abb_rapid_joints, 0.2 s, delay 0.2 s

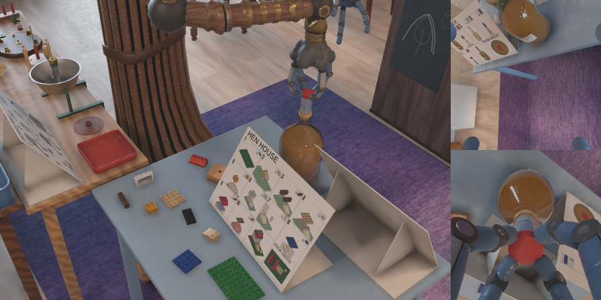R joints 36 70 -90 88 70 -89 83, 734 -150 364, 0 0 -100, 86 -51 0, 36, tips 0 -27 178, 27 0 178, 0 28 178, -28 1 178. L joints 43 13 -20 107 61 -108 15, 625 255 382, 27 -74 -61, -96 -26 -11, 195, tips 0 110 179, 110 0 179, 0 -110 179, -110 0 179. Torso joints 557. Base. Camera 1307 -1379 1257, -45 61 -65, 81 59 0
T_ROB_R: MoveAbsJ [36.0,70.2,-90.1,88.4,70.0,-89.0,83.3], vmax, fine, tool0;
T_ROB_R: g_MoveTo 35.9;
T_ROB_R: Set_thumb [0.0,-27.3,177.9];
T_ROB_R: Set_index [27.2,-0.2,177.9];
T_ROB_R: Set_middle [-0.2,28.3,178.1];
T_ROB_R: Set_ring [-28.3,0.5,177.9];
T_ROB_L: MoveAbsJ [43.2,12.7,-20.1,107.4,61.3,-107.9,15.3], vmax, fine, tool0;
T_ROB_L: g_MoveTo 195.4;
T_ROB_L: Set_thumb [0.0,109.8,178.8];
T_ROB_L: Set_index [109.9,0.0,178.8];
T_ROB_L: Set_middle [0.0,-109.9,178.8];
T_ROB_L: Set_ring [-109.9,0.0,178.8];
Set_torso [557.4];
Set_base [0.0,0.0,0.0];

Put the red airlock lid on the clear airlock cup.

T_ROB_R: MoveAbsJ [36.0,70.0,-90.2,88.4,69.8,-88.8,83.3], vmax, fine, tool0;
T_ROB_R: g_MoveTo 20.9;
T_ROB_R: Set_thumb [0.0,-9.2,168.9];
T_ROB_R: Set_index [0.5,-0.2,162.4];
T_ROB_R: Set_middle [-0.1,0.6,162.4];
T_ROB_R: Set_ring [-0.7,0.4,162.2];
